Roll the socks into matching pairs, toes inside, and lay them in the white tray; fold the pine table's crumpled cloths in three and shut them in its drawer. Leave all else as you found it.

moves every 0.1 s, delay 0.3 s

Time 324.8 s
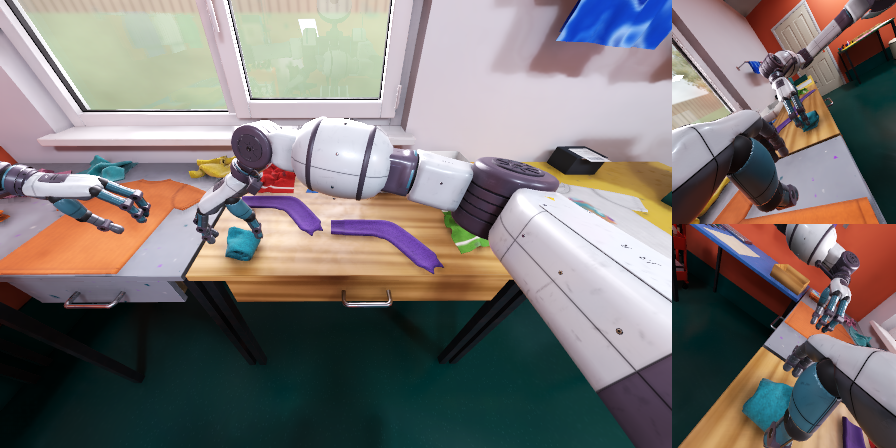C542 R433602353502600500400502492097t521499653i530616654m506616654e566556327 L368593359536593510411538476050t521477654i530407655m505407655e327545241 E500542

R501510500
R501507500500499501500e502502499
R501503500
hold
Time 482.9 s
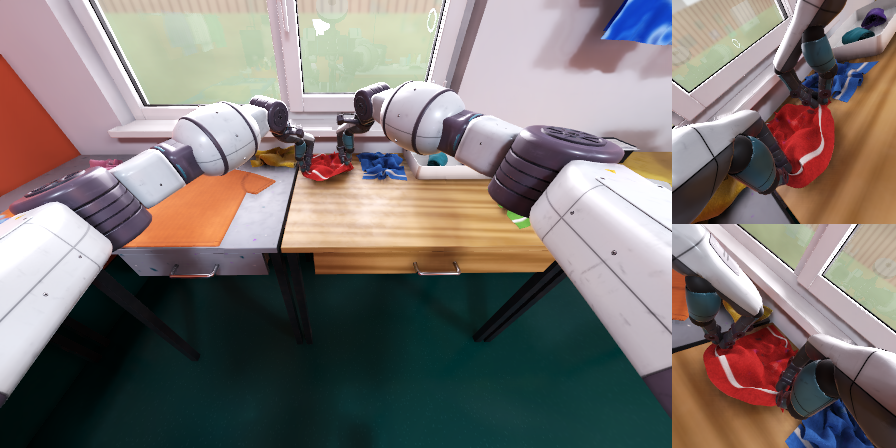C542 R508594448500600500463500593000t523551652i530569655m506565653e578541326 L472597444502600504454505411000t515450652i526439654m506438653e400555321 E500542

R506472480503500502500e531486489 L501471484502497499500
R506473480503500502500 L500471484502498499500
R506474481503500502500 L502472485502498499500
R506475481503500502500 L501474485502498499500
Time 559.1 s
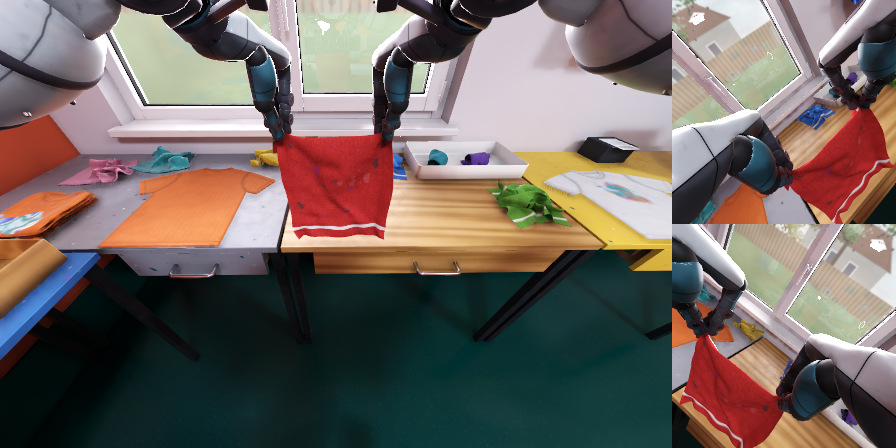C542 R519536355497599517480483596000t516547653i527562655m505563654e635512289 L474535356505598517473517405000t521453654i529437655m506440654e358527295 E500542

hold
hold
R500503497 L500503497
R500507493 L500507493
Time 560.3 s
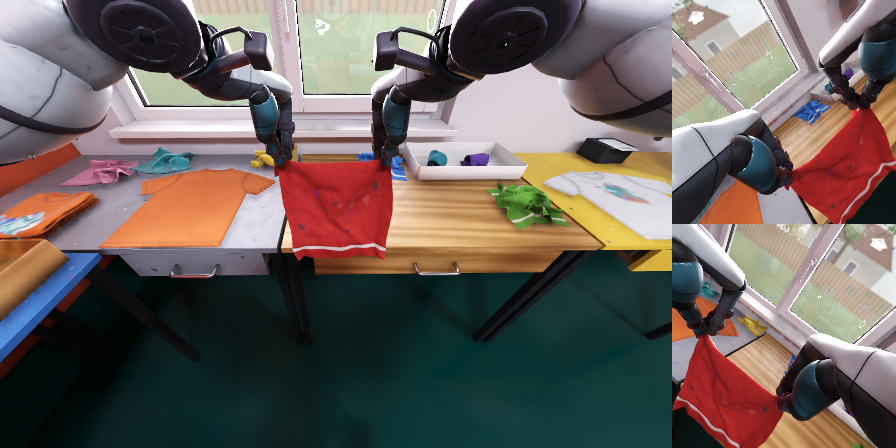C542 R519548350497599517480483596000t516547653i527562655m505563654e638518287 L473547350505598517473518405000t521453654i529437655m506440654e355533292 E500542

R500514512 L500515512
R500510521 L499511520e502504502
R500510525 L499510525e503502503
R500511525 L500511525
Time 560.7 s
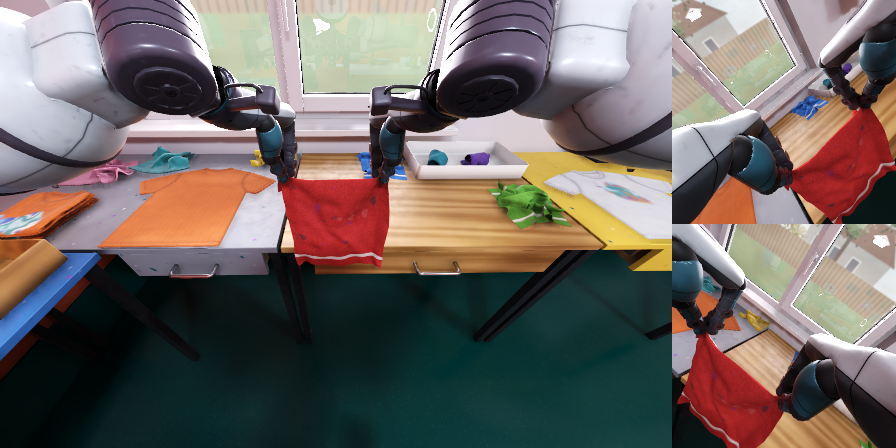C542 R519556352497599517480483596000t516547653i527562655m505563654e638521288 L473555352505598517473517405000t521453654i529437655m506440654e354537291 E500542

R500512523502500501500 L500513523501500500500
R501513521 L499513521502500499500
R500515520503500501500 L499514520503500499500
R500515520 L499515520503500499500
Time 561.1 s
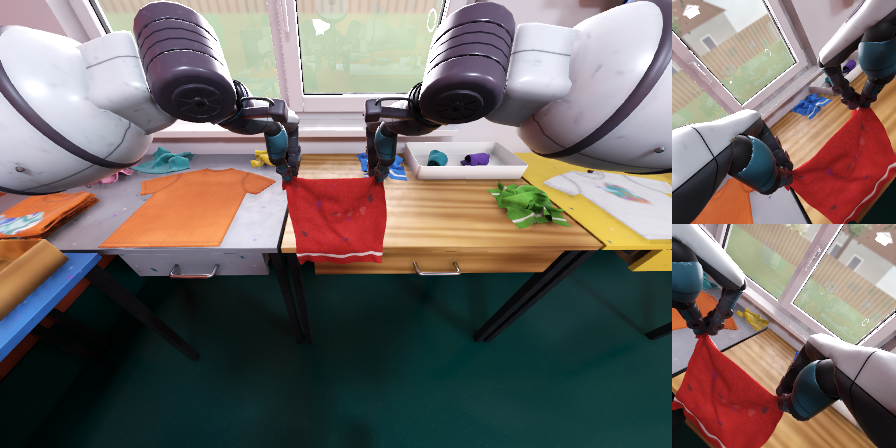C542 R519561362497599517480483596000t516547653i527562655m505563654e637525290 L474560363504599517473517405000t521453654i529437655m506440654e356539293 E500542

R500516519502500500500e497508504 L500516519503500499500
R501516519503500500500e498508503 L500517519
R500516519503500501500e498509503 L500516518502500500500
R500517518502500501500e498509503 L499517518503500500500
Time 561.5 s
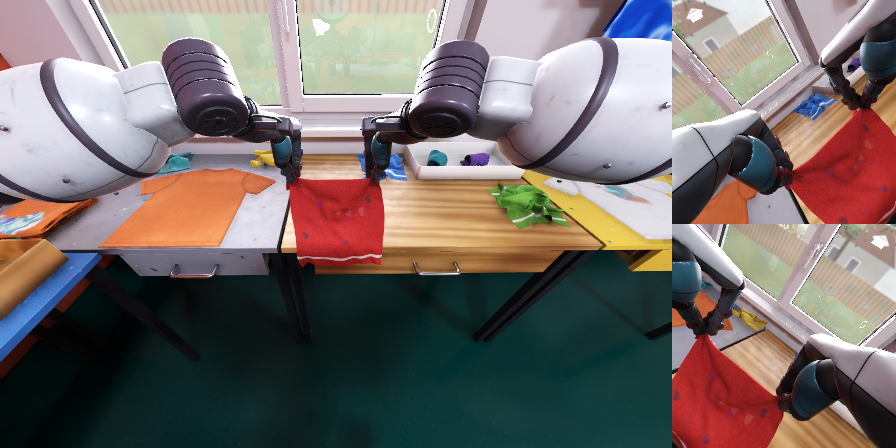C542 R519567371496598519480480596000t516547653i527562655m505563654e635529292 L474567371506598520473521406000t520453654i529437655m506440654e357544294 E500542

R500517518502500501500 L499518518503500499500
R500518518503500501500 L499518518503500499500
R500519518 L500518518e504508503
R500518518503500500500 L500517518503500499500e503507502
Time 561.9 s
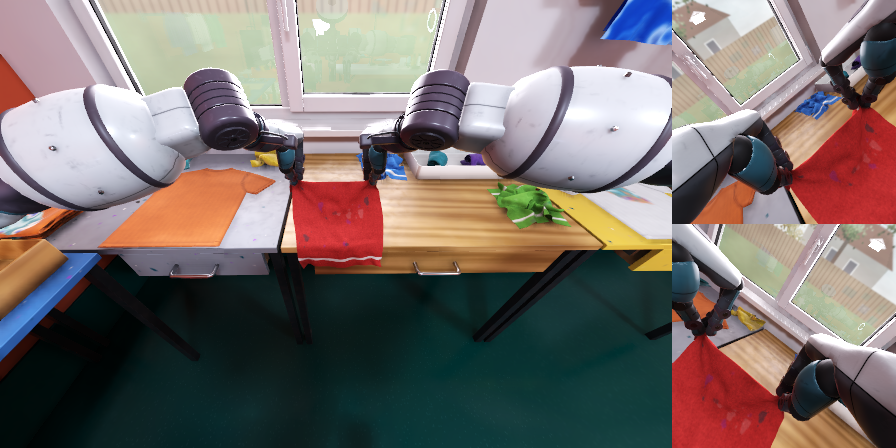C542 R519574379495597523480477595000t516546653i527562655m505563654e634532294 L473574379506597523473524407000t520453654i529437655m506440654e358548295 E500542

R501517518503500500500 L499517518503500499500
R500517518503500501500 L499517518503500499500
R500516519503501501500 L499517518503500499500
R500517518503500501500e495508504 L500517518503500499500
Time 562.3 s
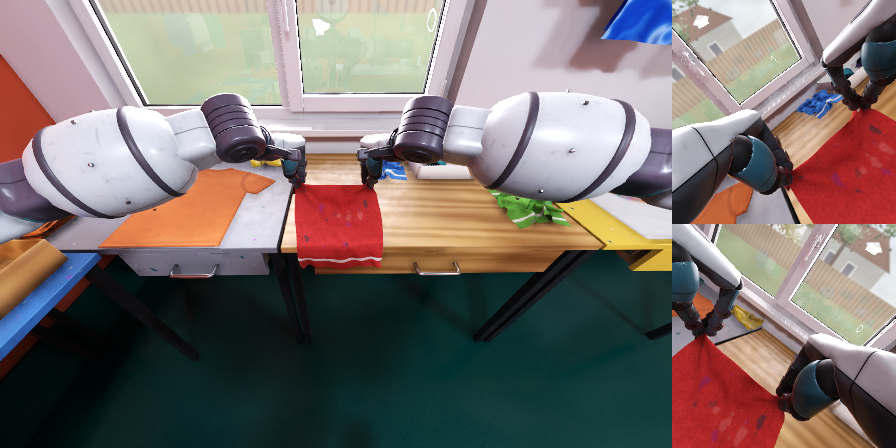C542 R519581385495597525480474595000t516546653i527562655m505563654e633536295 L474580386507596525473526407000t520453654i529437655m506440654e359550295 E500542

R500516518503500501500 L500517519503500500500
R500516518503500501500 L500516519503500500500
R501516517503500500500 L499515517503500499500
R501513516 L499514515
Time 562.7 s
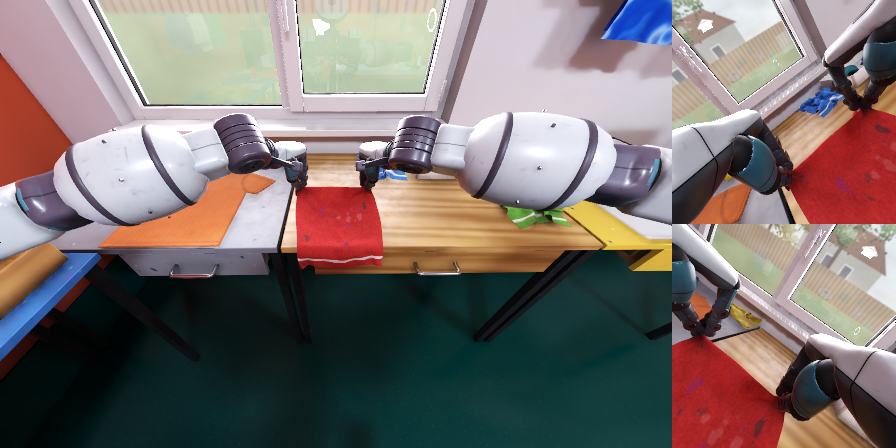C542 R519588394494595529481470593000t516546653i527562655m505563654e630541297 L474588395508595529473530409000t520453654i529437655m506441654e361556297 E500542

R500510512502500500500 L500510512502500499500
R500507509 L500507509e503502502
R500504504 L500504504
R500501501501500501500
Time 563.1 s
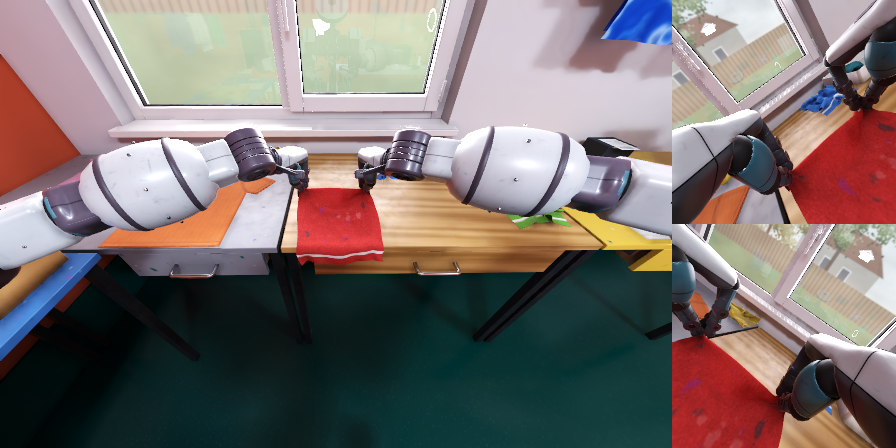C542 R519594401494595532480468593000t516546653i527562655m505563654e629545299 L474593401509594531473533409000t520453654i529437655m506441654e363560297 E500542

L500500500501500500500
hold
L500500500
hold
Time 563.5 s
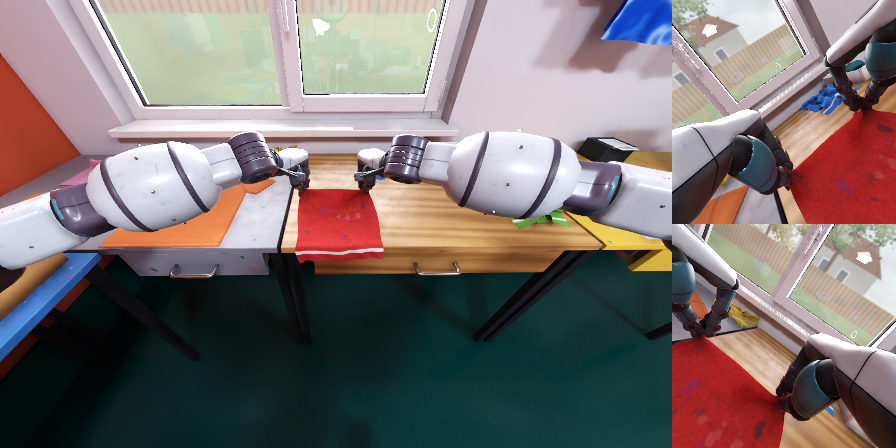C542 R519595402493594533481466592000t516546653i527562655m505563654e628547299 L474594403510594533473534410000t520453654i529437655m506441654e364560298 E500542

hold
hold
hold
hold
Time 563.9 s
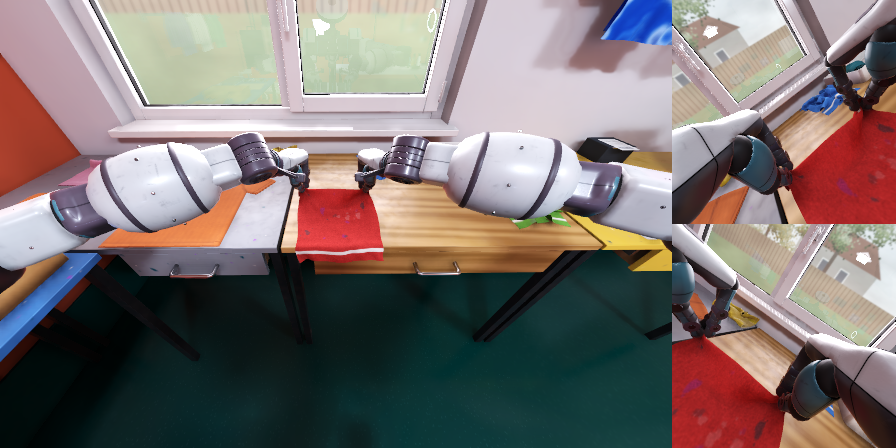C542 R519595402493594533481466592000t516546653i527562655m505563654e628547299 L474594403510594533473534410000t520453654i529437655m506441654e364560298 E500542

hold
hold
hold
hold
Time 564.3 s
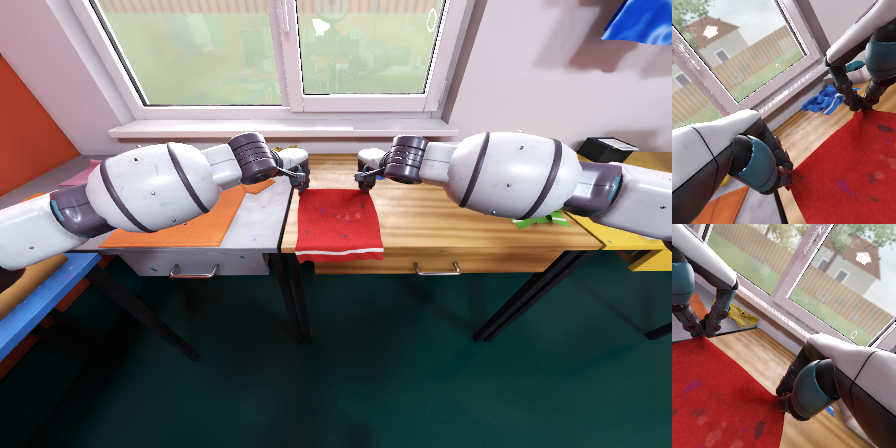C542 R519595402493594533481466592000t516546653i527562655m505563654e628547299 L474594403510594533473534410000t520453654i529437655m506441654e364560298 E500542

hold
hold
hold
hold
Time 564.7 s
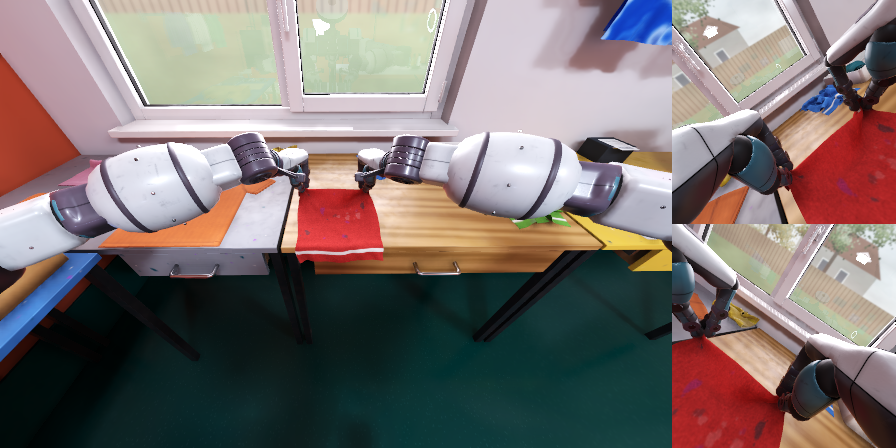C542 R519595402493594533481466592000t516546653i527562655m505563654e628547299 L474594403510594533473534410000t520453654i529437655m506441654e364560298 E500542

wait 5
R500502503499500499500 L500502503499500500500
R500504506497500499500 L500503505497500501500
R499506509495500499500 L500506508495500501500
R500508509493500499500e491493508 L500508510494500502500
R500511509492500498500e490491509 L500511510492500502500
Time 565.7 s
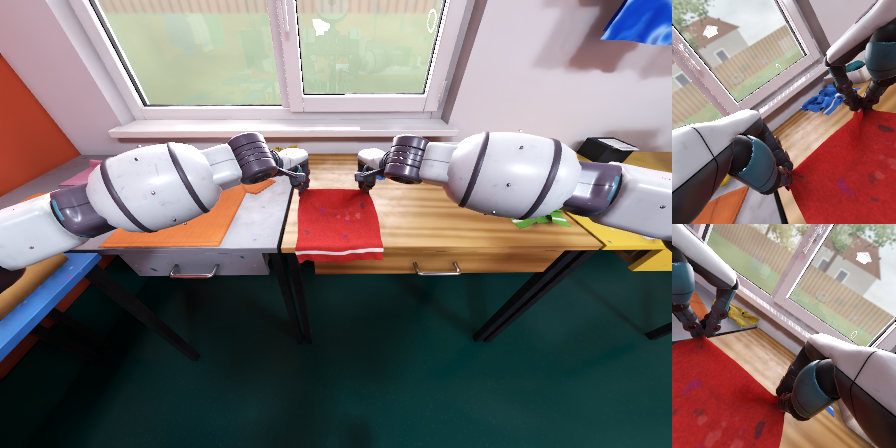C542 R519596403494594532481467592000t516546653i527562655m505563654e627546300 L474595404509594532473533410000t520453654i529437655m506441654e364560299 E500542

R499512508491500498500 L501512507490500503500
R499514505489500498500 L501514504489500503500
R500514502489500498500 L501514502490500503500
R500512498490500498500 L500512499491499502500
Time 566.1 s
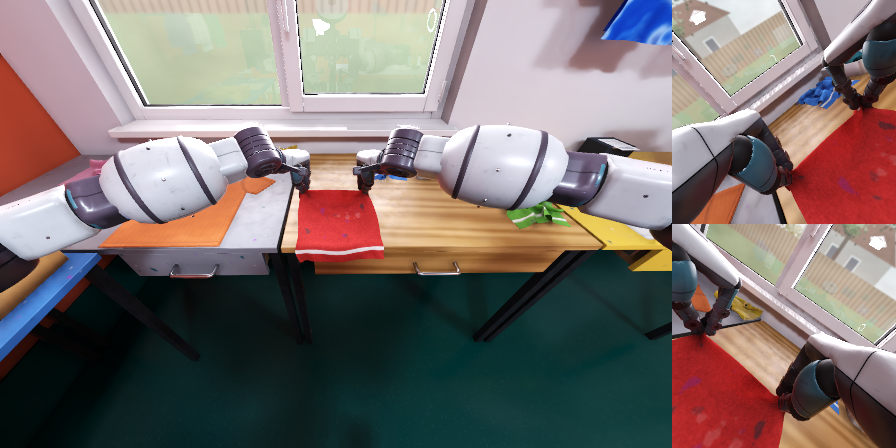C542 R519599406496597523480477595000t516546653i527562655m505563654e623544304 L474599407507597522472523407000t520453654i529437655m506440654e369558303 E500542

R500509495492500498500 L500509495492499502500e506495506
R499506493495500499500 L501507493494500502500e504495504
R500505494497500499500 L500505494496500502500
R500503496498500499500 L500503496
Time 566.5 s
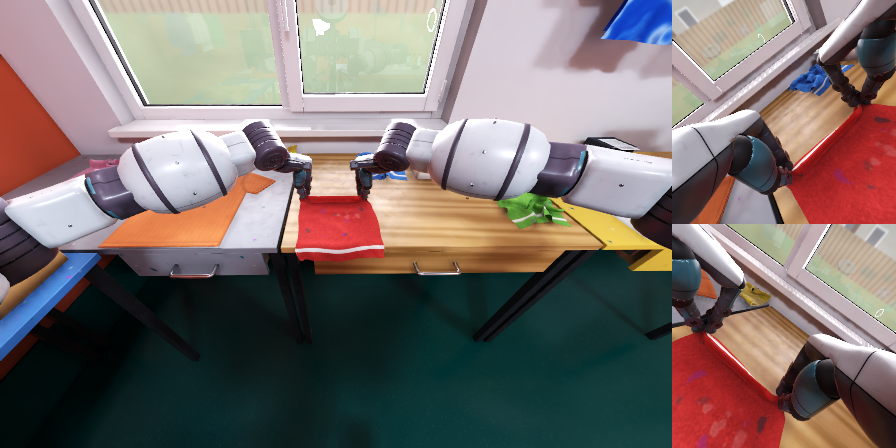C542 R519605406498600507480492598000t516547653i527562655m505563654e619543306 L474604406503600508472509404000t520453654i529437655m506440654e373557306 E500542

hold
hold
hold
hold
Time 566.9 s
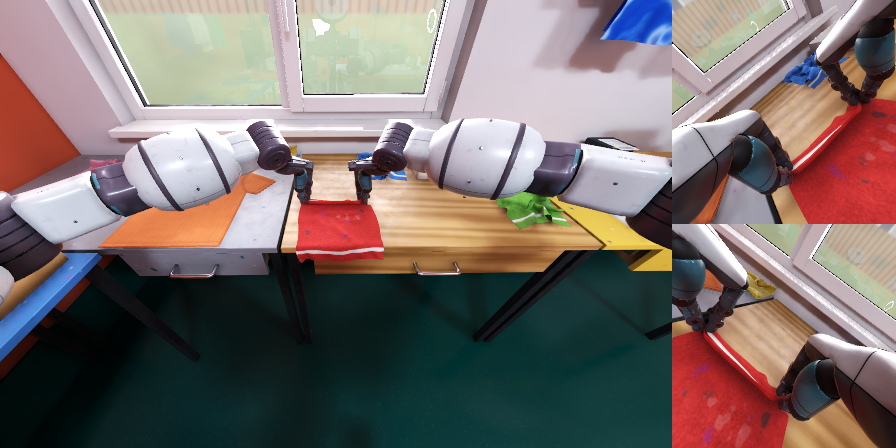C542 R519607404500600503479497598000t516547653i527562655m505563654e618543307 L474606404500600503472503404000t520453654i529437655m506440654e373557306 E500542

hold
R501500500 L500500500500498500500
R501500499t507519493i502487495m501497497 L501500499500497500500t503481493i500512495m500501498
R501500498t506498499i502509501m500514501 L502500498500496500500t502502498i501488502m499485501
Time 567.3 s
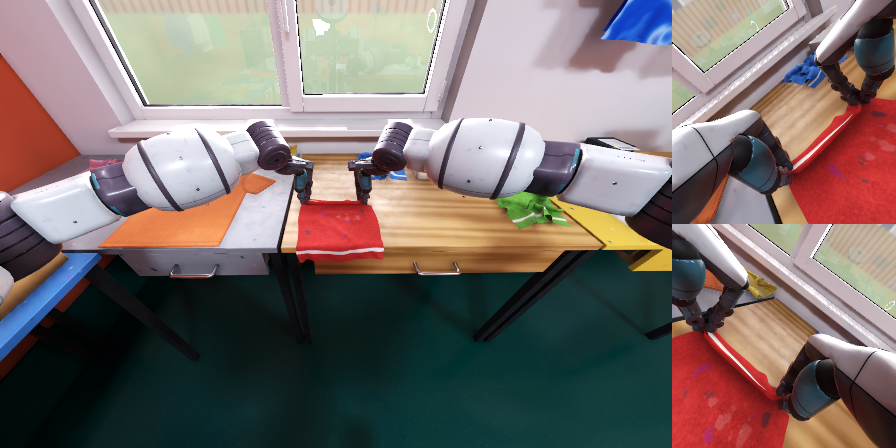C542 R519607404500600503479497598000t516547653i527562655m505563654e618543307 L474606404500600503472503404000t520453654i529437655m506440654e373557306 E500542

R501499498t505478500i503526501m500529500 L501500498500496500500t501522500i500474501m500471502
R501499497t505472501i501531501 L501499497500497500500t501529501i500470500m500467501
R500498497i501522499m501517499 L500498496t500525500m500479499
R500496495502500501500t500489500i500513499m501509500 L500496496502499500500t500511499i500489498m500490499
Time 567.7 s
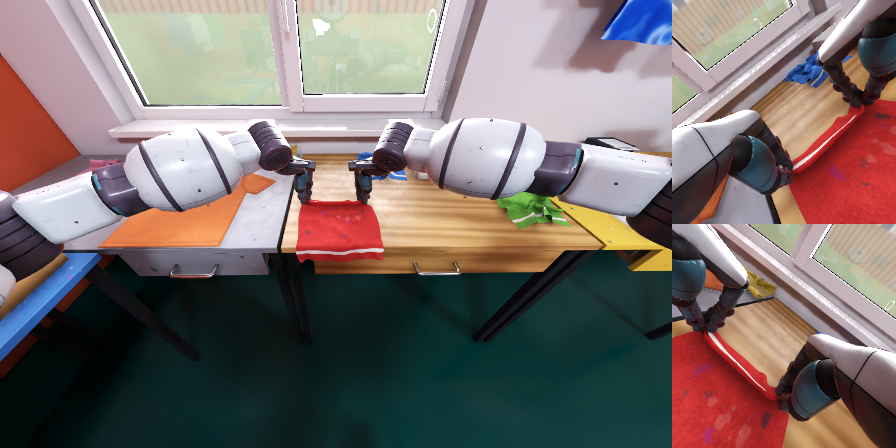C542 R520607403500600503479497598001t518546652i529565655m505571654e619543307 L474606404500600504477504403000t521453652i530432656m506432654e374557307 E500542

R500493494504500501500t500497500 L500494495504500499500
R501490493506500501500i500503500 L500490493506500498500
R501486492509500502500e513498490 L500487492509500498500
R501484491511500503500e515499488 L499484491511500498500
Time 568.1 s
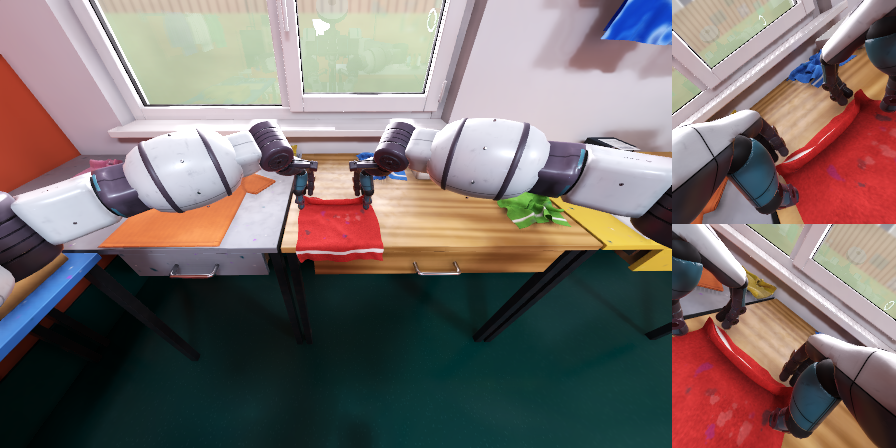C542 R520606401499600505479495598055t522520653i530594655m506595654e621543305 L474605402501600505479505402055t522480653i530405655m506405654e372557306 E500542

R501484491512500503500e515502488 L499484490512500498500
R501490494508500502500 L500489493508500498500
L500497498
R500500501
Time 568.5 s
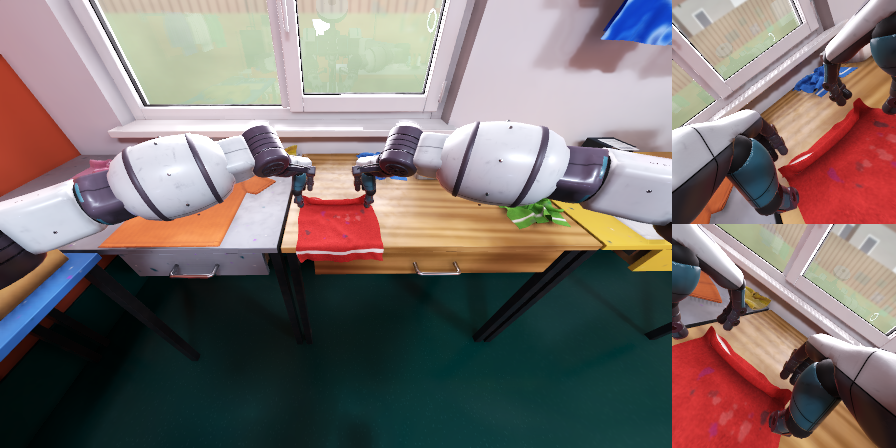C542 R520600399496598519480481596057t522519653i530596655m506597655e627543300 L474599399504598519479519404056t522481653i530404654m506404654e367558301 E500542

hold
hold
hold
hold
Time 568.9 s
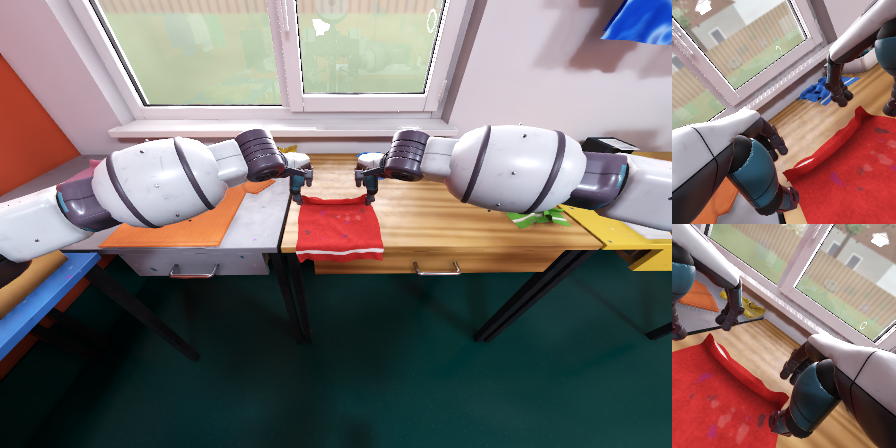C542 R520598398495597523480476595057t522519653i530596655m506597655e628543299 L474597398505597523480524405056t522481653i530404654m506404654e366558300 E500542

R500500499
hold
hold
hold
R501498494501501500500 L501498493502500500500
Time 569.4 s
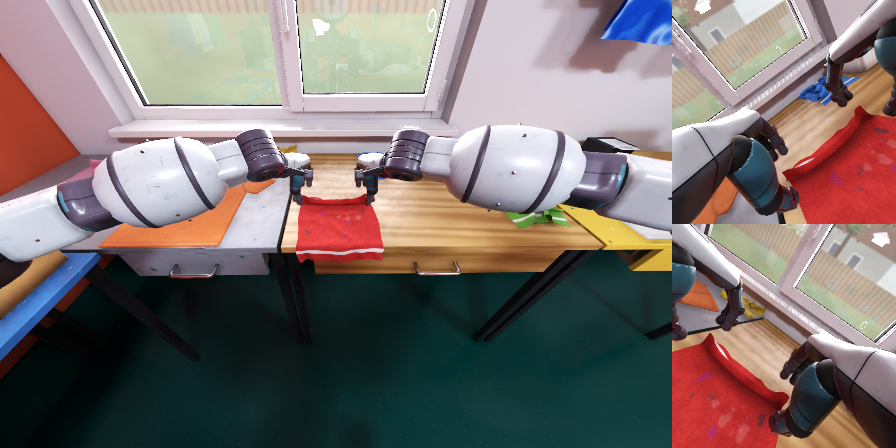C542 R520598398495597523480476595057t522519653i530596655m506597655e628543299 L474597398505597523480524405056t522481653i530404654m506404654e366558300 E500542

R503496486503501500500 L503497486503499500500e494499495
R504494477505501501500 L504495477504499499500e492500492
R506494470506501501500 L505494471506499499500e491503490
R506495464507502501500 L506495464508499499500e489508487
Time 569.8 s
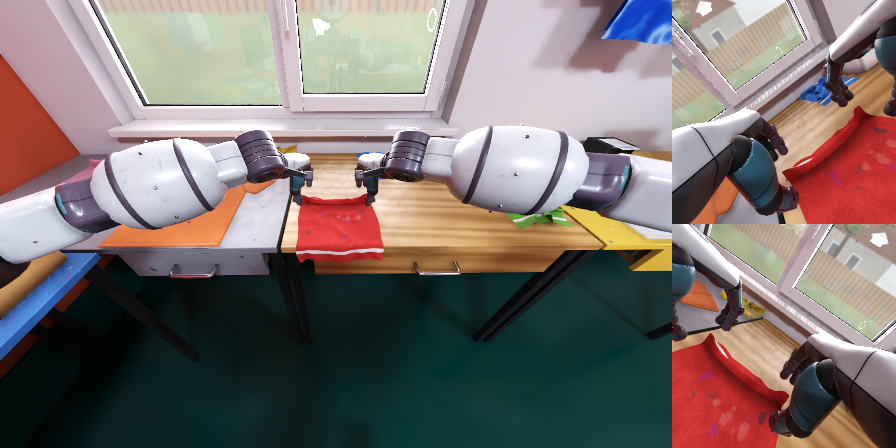C542 R520597395495597525481474595057t522519653i530596655m506597655e630543298 L475597395505597525480526406056t522481653i530404654m506404654e365558299 E500542

R505496461509502502500 L506497461509498499500e488510486
R503497460510501502500 L505498460510498498500e488511485
R503499460511501502500 L504500460511499498500e489513484
R502502460512501502500 L503502459511500498500e489515482
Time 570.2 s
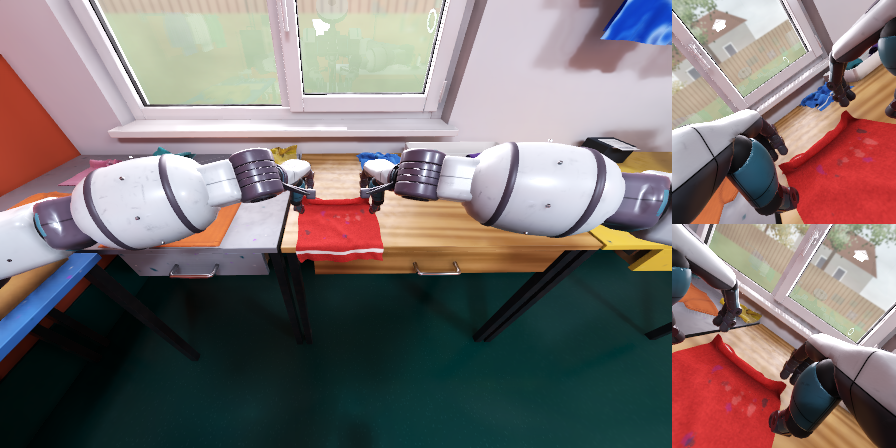C542 R523595381494593536484464592057t522519653i530596655m506597655e637546290 L476594382507593536483537409056t522481653i530404654m506404654e360561294 E500542

R501504459513500502500 L501504459512500499500e489518480
R500506457514500502500 L501507458514500498500e489521478
R500509457515500502500 L501509457516500498500e491524477
R500512459515500502500 L501511459516500498500e493526478
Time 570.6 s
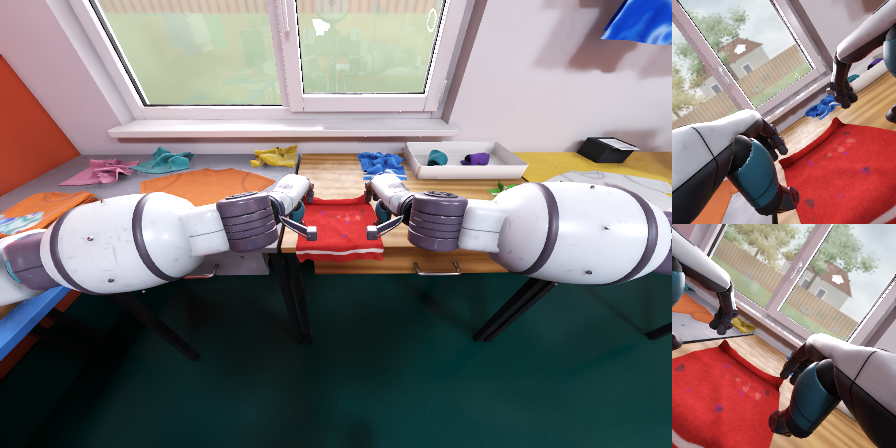C542 R523594365491585552486448584057t522519653i530596655m506597655e644553281 L477594366509585551485552416056t522481653i530404654m506404654e355567286 E500542

R500514463515500502500 L500514463515500498500e495527477
R500521466515500502500 L501522466514500498500e497530477
R499527469514500502500 L501528469514500498500e499530477
R499532478511500502500 L501533477511500499500e501527481
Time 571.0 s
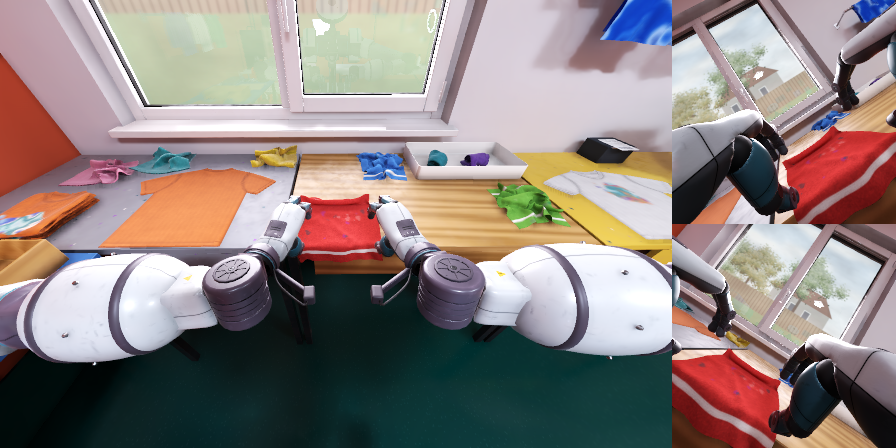C542 R523598349488572569488430571057t522519653i530596655m506597655e647564273 L478597349513571569488570430056t522481653i530404654m506404654e351578277 E500542

R499532488507500501500 L500532487507500500500e502521486
R500527496504500501500 L500528496504500500500e502514491
R500520499502500500500 L500520500
R500511500 L500511500
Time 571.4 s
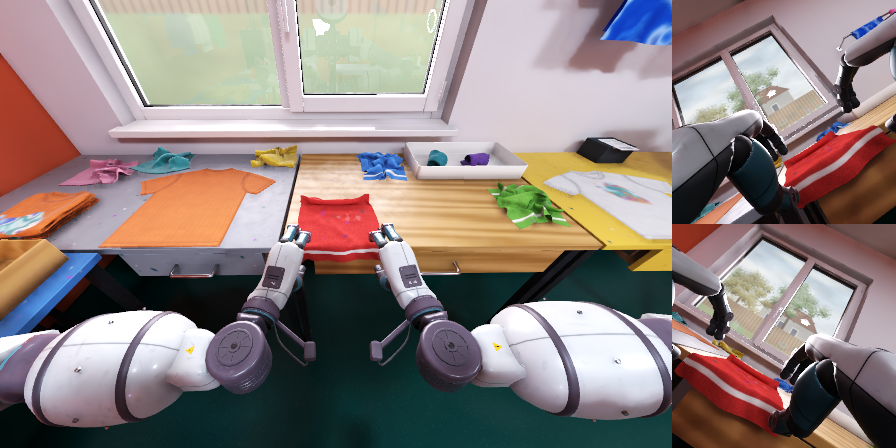C542 R522608339487559579490419558057t522519653i530596655m506597655e646575268 L478608340514559579490581442056t522481653i530404654m506404654e351588269 E500542

L500505500500500500500
hold
hold
hold
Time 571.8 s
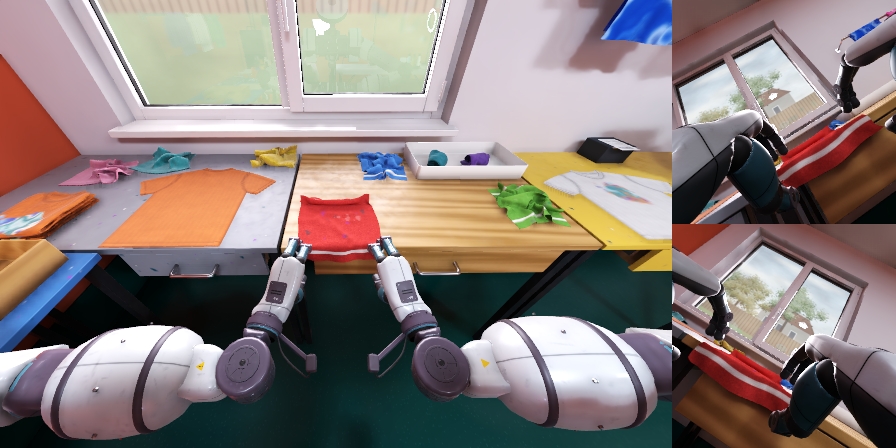C542 R522614339486558581490418557057t522519653i530596655m506597655e645579268 L478614340515557581490582443056t522481653i530404654m506404654e352591267 E500542

hold
hold
R500500501
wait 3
R501500502499500500500t500497500i500503500m500503500 L500499502499500500500t500503500i500497500m500496500
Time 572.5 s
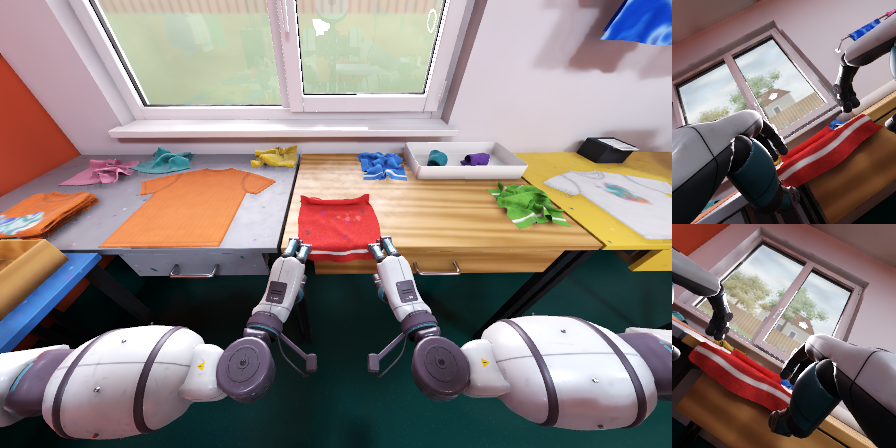C542 R522614339487558580490418557057t522519653i530596655m506597655e645578268 L478614340514557581490582443056t522481653i530404654m506404654e352591267 E500542

R501499505497500500500t500495500i500505500m500505500 L499498505497500501500t500505500i500495500m500495500
R502499509496500499500t500496500 L497497509495500501500
R501498512495500499500 L496497511494500501500
R501498514493500499500 L497497513494500501500
R501498514493500499500e500487508 L498498515494500501500
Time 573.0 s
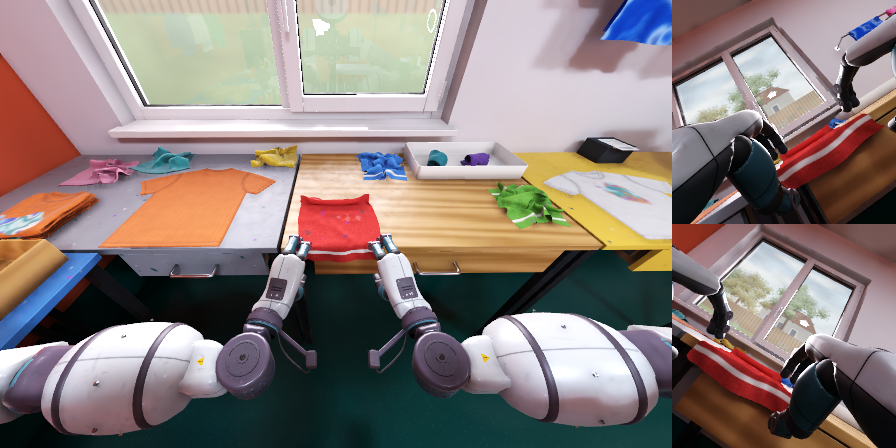C542 R523614341487560579490420559063t521516653i530600655m506600655e646578268 L477613341514560579489580441063t522484653i530400654m506400655e352590268 E500542

R502501515493500499500 L498501516493500501500e500489510
R501503515494500499500 L498503515493500501500e500490509
R500505511496500499500 L499505510e501495505
R500507505 L500507505498500500500
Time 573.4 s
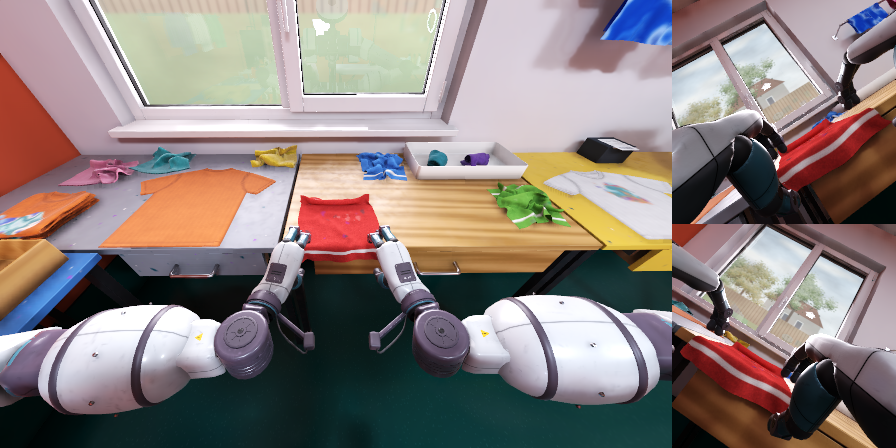C542 R524614347488568572488427567066t521515653i530601655m506601655e646572271 L476613348513568572488574433066t521485653i530399654m506399654e351585271 E500542

R500508501499500500500 L500508501
R501507500 L500507500
R500504500
R500502500 L500501500
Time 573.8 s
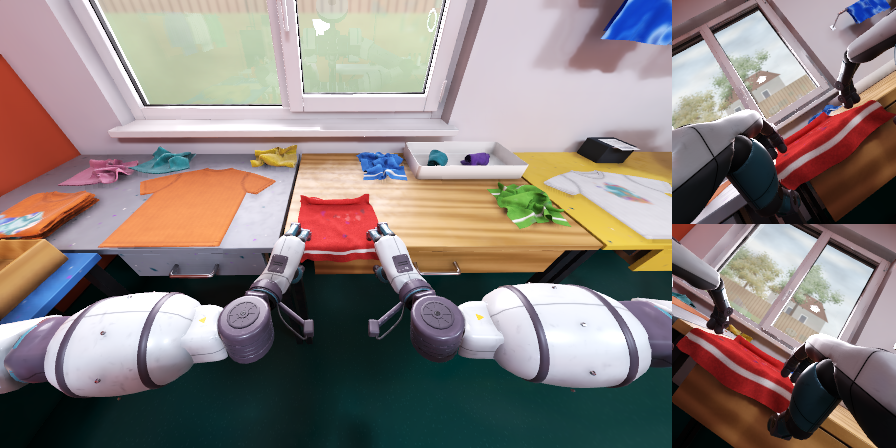C542 R524616350488571570488429570066t521515653i530601655m506601655e645572272 L476615350513571569488571430066t521485653i530399654m506399654e352584272 E500542

hold
hold
hold
L500501500
R500501500
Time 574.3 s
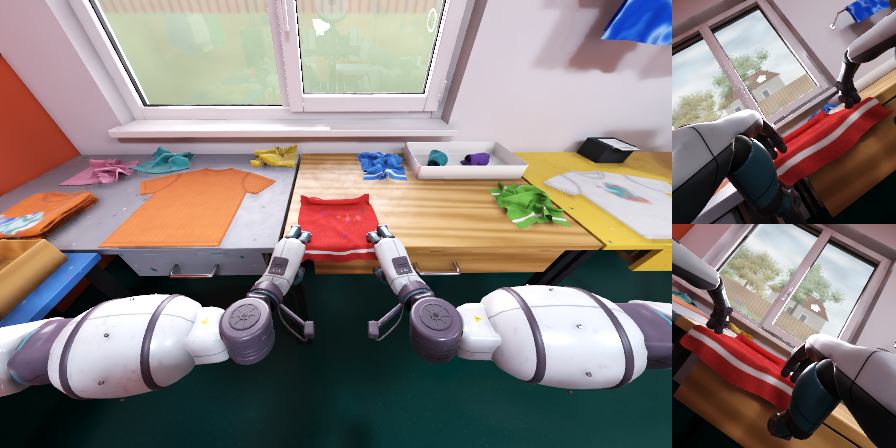C542 R524618350488571569488430570066t521515653i530601655m506601655e645573272 L476617350513571569488571430066t521485653i530399654m506399654e352585272 E500542

L500501500
R500501500 L500501500
R500501500
L500502500
R500501500
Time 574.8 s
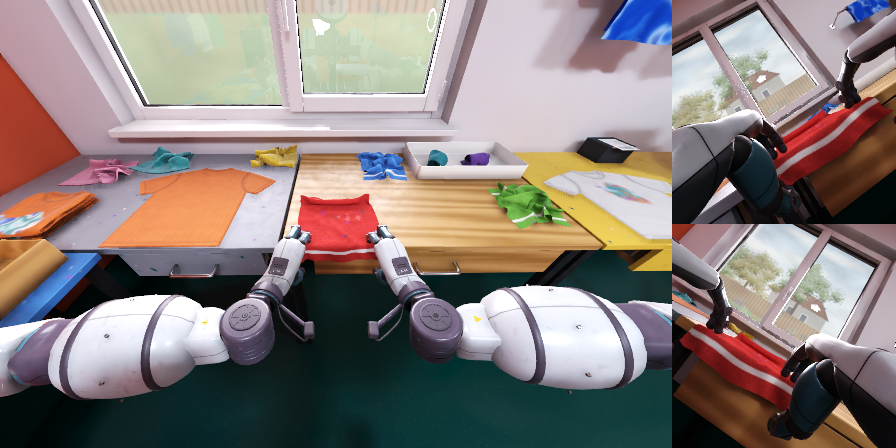C542 R524618350488571569488430570066t521515653i530601655m506601655e645573272 L476617350513571570488571430066t521485653i530399654m506399654e352585272 E500542

hold
hold
hold
hold
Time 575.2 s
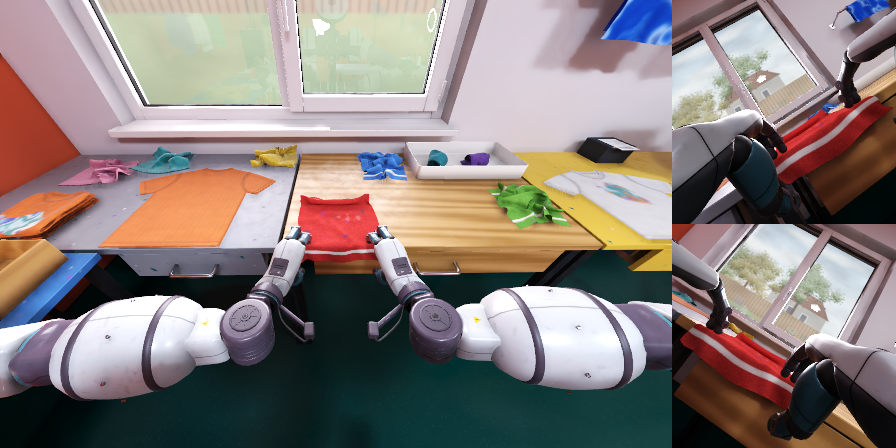C542 R524618350488571569488430570066t521515653i530601655m506601655e645573272 L476618350513571570488571430066t521485653i530399654m506399654e352586272 E500542

hold
hold
R500500501 L500500502
R500501503 L500501504
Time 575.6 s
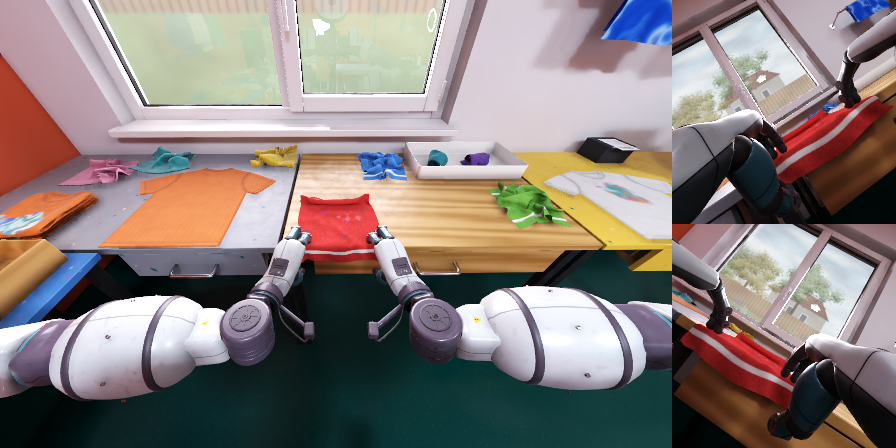C542 R524618350488571569488430570066t521515653i530601655m506601655e645573272 L476618350513571570488571430066t521485653i530399654m506399654e352586272 E500542

R500501505 L500501506
R500501506 L500501507
R501502507 L500502508m501500500
R501502507 L500502509
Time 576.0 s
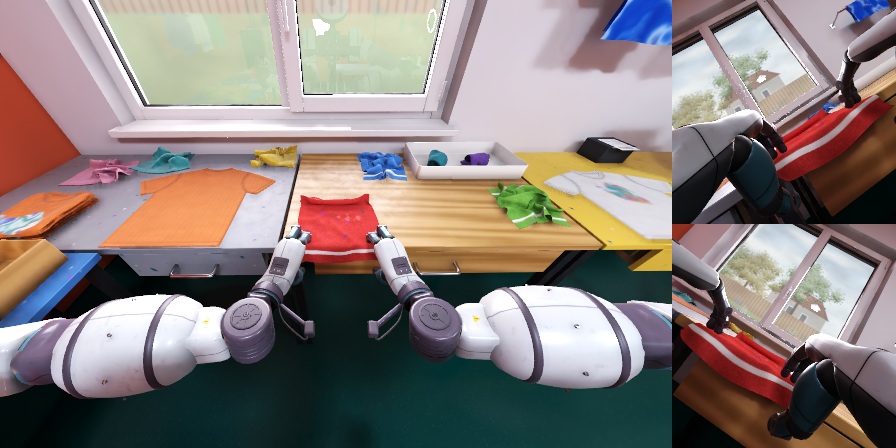C542 R524619351488571569488430570066t521515653i530601655m506602655e645573272 L476618352513571570488571430066t521485653i530399654m506399654e352586272 E500542

R501502507m499499500 L499501509i500500501
R500501506 L499501508i500501501
R500501505 L499501506
R500501504m500498500 L500501504m499501500
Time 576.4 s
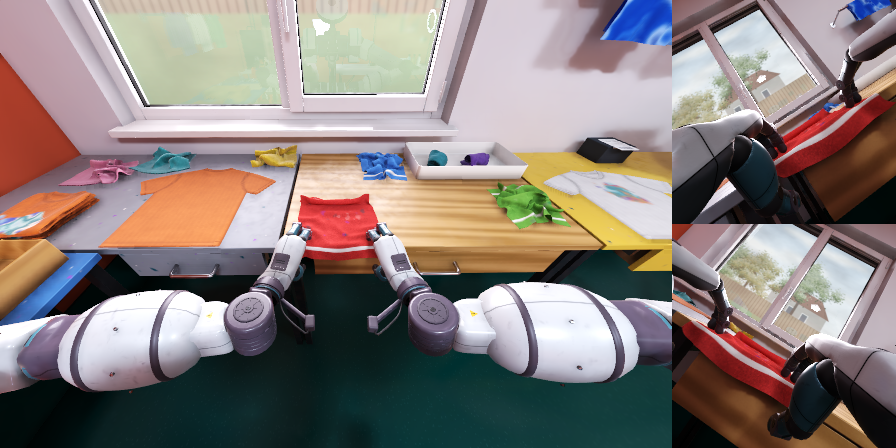C542 R524619354488571570488429570066t521515653i530601655m506602655e645573272 L476618355513571570488571431067t522486653i530398654m507398654e353586273 E500542

hold
hold
L500502501i499502500
hold
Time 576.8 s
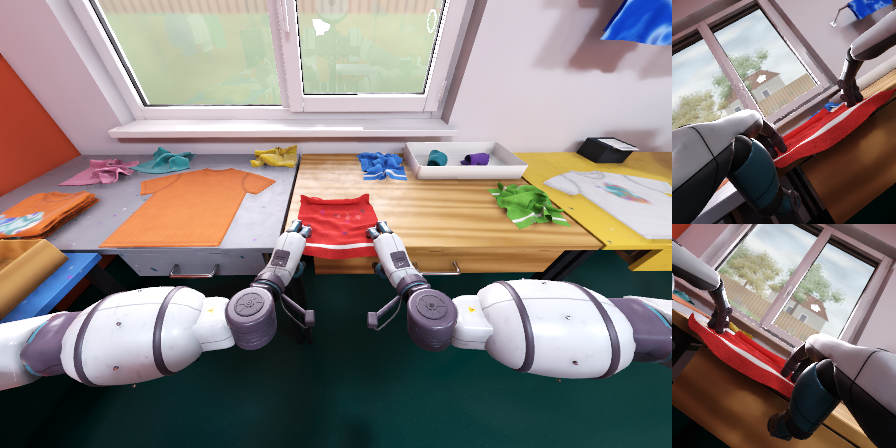C542 R524619355488571570488429570066t521515653i530601655m505602654e644573273 L476618357513571570488571431067t522486653i530398655m506398654e353585273 E500542

Lm500501500
R500501501500500500500m501498500 L500501500500500500500i500502499
R499500501502500500500 L501500500501500500500
R498499501503500501500 L502499500503500500500
R498498501504500501500 L502498499504500500500
R498496501504500501500 L502497499504500499500
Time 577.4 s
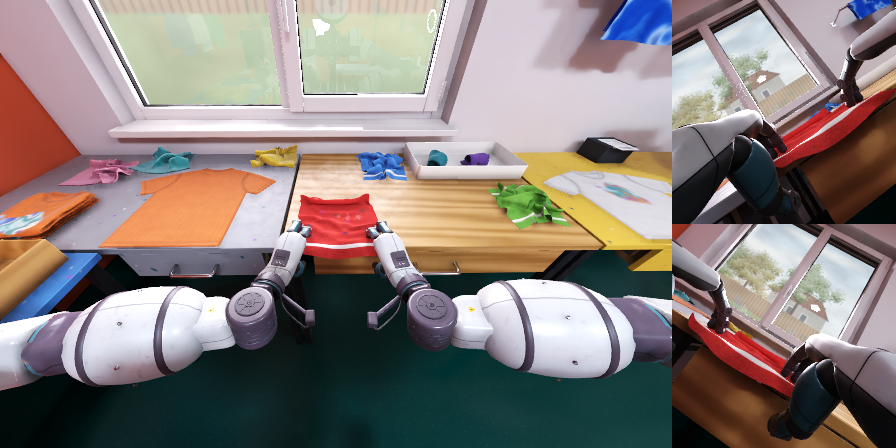C542 R524619355488570570488429569066t521515653i530601655m506601654e644573273 L476618357513570570488571431067t522486653i529399655m506398654e353586273 E500542

R498497501504500501500m500501500 L502497499503500499500i500499501
R499497501503500501500 L502497499503500500500
L501498499502500500500
R500499500501500500500
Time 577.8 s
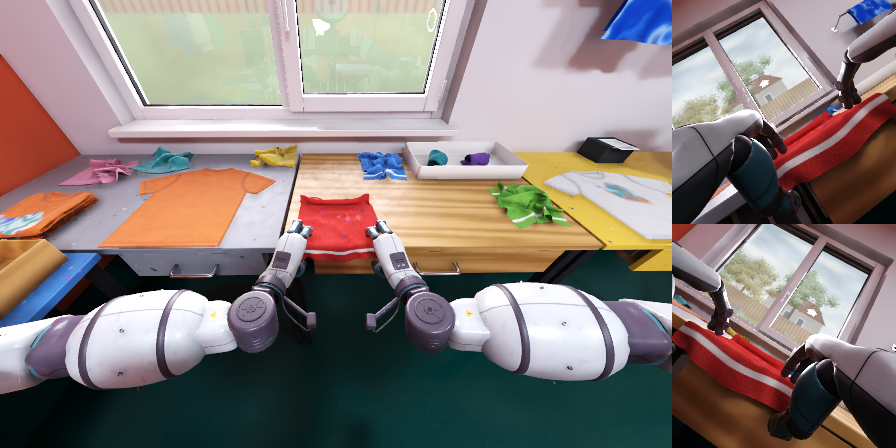C542 R523617356487566574489425565065t521515653i530601655m506600655e644575272 L477617357513566574488575435066t522486653i529400654m506399654e353588273 E500542

L500500500
hold
hold
hold
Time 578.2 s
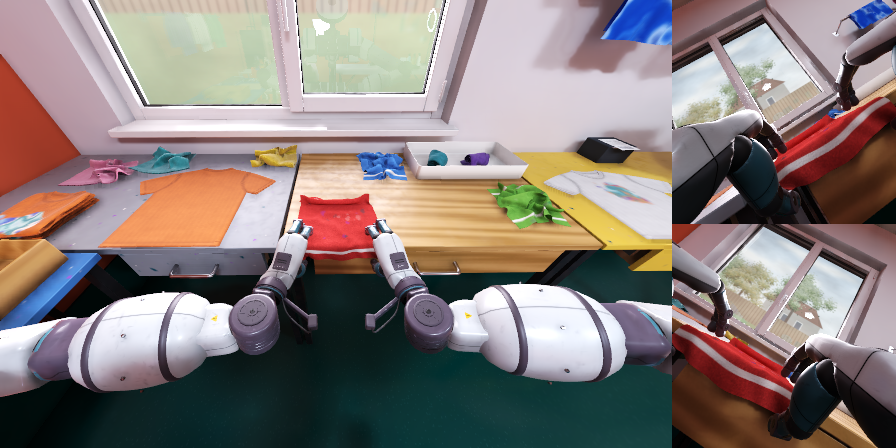C542 R523617356487565575489424564066t521515653i530601655m506601655e644576272 L477616356513565575488576436066t522486653i529399655m506399654e354588272 E500542

Rt500501500i500499500m499499500 Lt500498501i501501500m500501500
R500499499t500505500i500495500m499495500 L500499499t500494501i501505500m500505500
R500498499m500495500 L500498499
R500498499t500505500i500495500m500495500 L500498499i500505500m500505500
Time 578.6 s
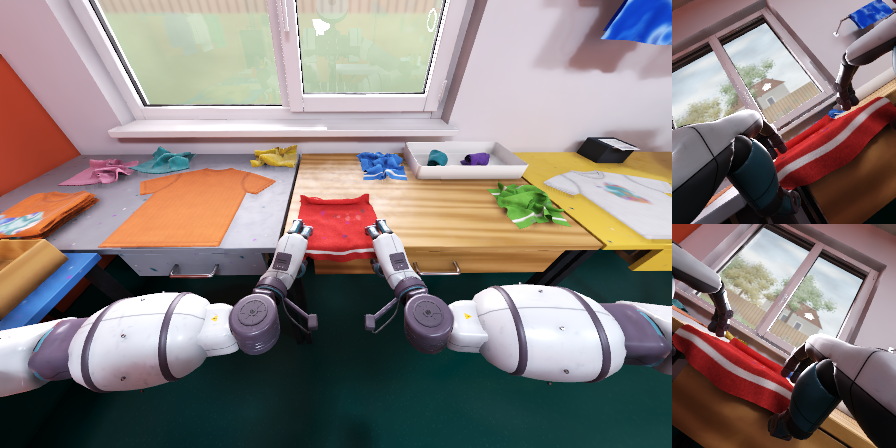C542 R523617356487564575489423563066t521515653i530601655m506601655e643576272 L477616356513565575488576436066t522486653i529399655m506399654e354588273 E500542

R500498498t500504500i500495500m500495500 L500498499t500496500i500506500m500505500
R500498498t500504500i500494500m500495500 L500498498t500496500i500506500m500505500
R500498498t500504500i500494500m500495500 L500498498t500496500i500506500m500505500
R500498499t500504500i500494500m500495500 L500498498t500496500i500507500m500505500
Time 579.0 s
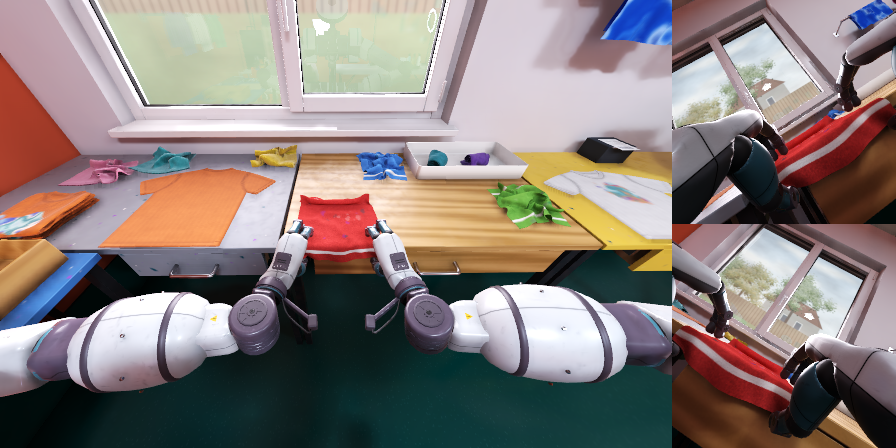C542 R523616355487564575489423563055t522520653i530596655m506595654e644575272 L477615356513565575488576436055t522480654i530404655m506405654e354588272 E500542

R500498498t500504500i500494500m500495500 L499498499t500495500i500507500m500505500
R500498498t500504500i500494500m500495500 L499497499t499495500i500507500m500505500
R500497498t500504500i500494500m500495500e501496501 L500497498t499494499i500507499m500505500
R501497498t499505500i500494500m500495500 L500497498t500494499i500507499m500505500
